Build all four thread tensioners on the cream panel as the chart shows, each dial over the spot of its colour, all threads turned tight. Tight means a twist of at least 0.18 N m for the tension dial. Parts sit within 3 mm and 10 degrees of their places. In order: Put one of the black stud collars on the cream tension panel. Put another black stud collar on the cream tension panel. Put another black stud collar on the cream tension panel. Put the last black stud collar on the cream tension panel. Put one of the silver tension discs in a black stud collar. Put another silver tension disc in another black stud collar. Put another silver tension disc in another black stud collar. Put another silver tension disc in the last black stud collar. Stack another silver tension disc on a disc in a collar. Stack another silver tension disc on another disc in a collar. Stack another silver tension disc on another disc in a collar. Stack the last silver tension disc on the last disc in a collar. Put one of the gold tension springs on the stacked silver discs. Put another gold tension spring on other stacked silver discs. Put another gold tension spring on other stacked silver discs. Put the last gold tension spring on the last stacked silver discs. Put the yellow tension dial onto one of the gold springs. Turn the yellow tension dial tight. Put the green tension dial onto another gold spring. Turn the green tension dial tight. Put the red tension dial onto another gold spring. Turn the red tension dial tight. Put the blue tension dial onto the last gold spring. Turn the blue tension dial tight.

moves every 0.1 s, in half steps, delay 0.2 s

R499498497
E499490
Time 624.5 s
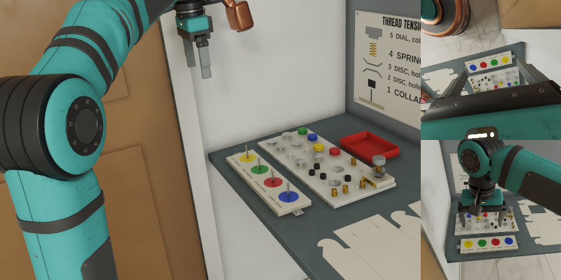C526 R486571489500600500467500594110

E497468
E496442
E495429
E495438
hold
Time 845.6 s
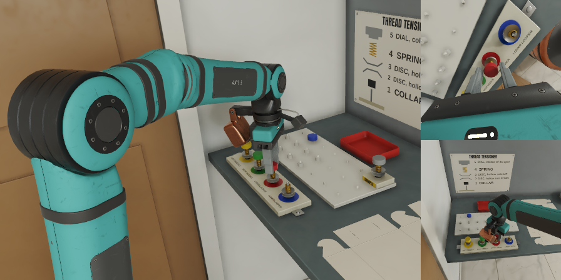C526 R523638480501600500469500405038

R498498498500366500500
R498498498500384500486
R499498497500436500500
R499498497500496500500
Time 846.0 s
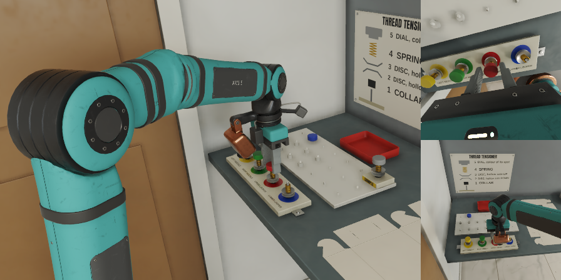C526 R523639480500600501551500414030

R500498497500558500500
R500498497500604500493
R499498497500630500504
R499498497500642500500
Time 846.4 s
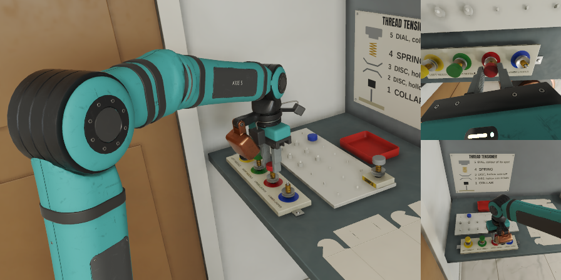C526 R523639480500600500539500408029

R498498498500646500500
R500498498500648502500
R500498498500648502500
R499498498501648502500
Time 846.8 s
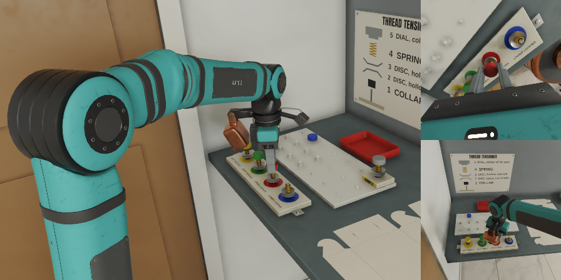C526 R523639480500600500472500404029

R499498498500648500500
R500498497500646500500
R499498497500646500500
R499498497500646500500
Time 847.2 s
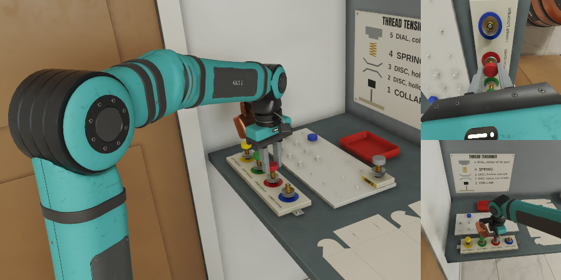C526 R523639480500600500411500454029

R498498498500648500500
R500498498500648500500
R500498498500648500500
R499498498500648500500
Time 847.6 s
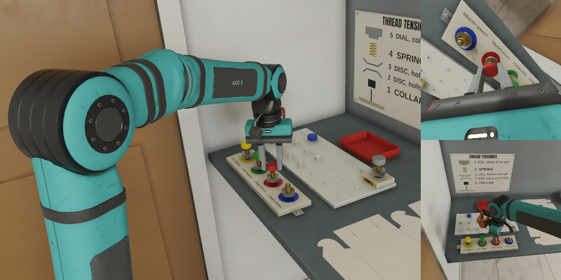C526 R523639480500600500405500532029

R499498498500648500500
R499498499500648500500
R499498497502648501500
R499498497502646501500
